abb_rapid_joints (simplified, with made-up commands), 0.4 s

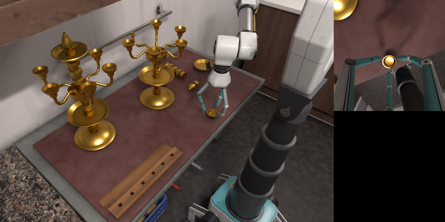R joints 78 18 -121 135 56 -76 -95, 267 33 60, 0 0 -100, -77 -64 0, 60, tips 0 -36 199, 31 19 199, -32 18 199. Torso joints 533. Base. Camera -116 705 791, 50 -51 -70, -71 -70 1
MoveAbsJ [77.8,18.4,-121.1,135.5,55.8,-75.6,-94.9], v10, fine, tool0;
g_MoveTo 60.0;
Set_thumb [0.0,-36.4,199.2];
Set_index [31.3,18.5,199.1];
Set_middle [-31.5,18.4,199.3];
Set_torso [533.4];
Set_base [0.0,0.0,0.0];

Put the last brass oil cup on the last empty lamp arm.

MoveAbsJ [76.3,18.1,-122.3,133.8,54.0,-74.8,-95.2], v30, fine, tool0;
Set_thumb [0.0,-36.1,199.3];
Set_index [31.5,18.5,199.0];
Set_middle [-31.8,18.5,199.4];
Set_base [-0.1,0.1,0.0];
